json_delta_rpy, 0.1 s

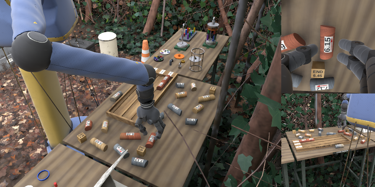R 619 -585 69, 9 -3 -100, 92 -37 9, 39, tips 0 -32 176, 15 30 178, -15 30 178. Base. Camera 605 -1410 953, -3 79 -61, 100 1 -4

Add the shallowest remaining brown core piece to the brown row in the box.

{"arm": {"position": {"x": -0.3, "y": -2.2, "z": -1.5}, "rotation": {"roll": 0.8, "pitch": 1.6, "yaw": 0.2}}}
